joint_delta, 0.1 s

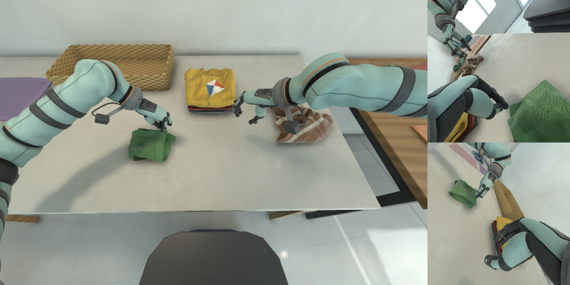R joints 87 73 -68 127 87 -52 42, 485 -89 131, 8 12 -99, 59 80 14, 29, tips 13 19 104, 18 61 105, 3 60 105. L joints 58 59 -34 105 125 -91 -18, 490 160 63, 0 0 -100, 5 100 0, 0, tips 8 -42 101, 17 -36 103, 5 -37 58. Torso joints 153. Base. Head 0 45. Camera 200 0 467, 51 0 -86, 0 -100 0

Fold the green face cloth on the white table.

R474466502505478540448501t500500500i500500500m500500500 L503506503505501501506500t503503502i501496502m500500500 B500500500 E501500
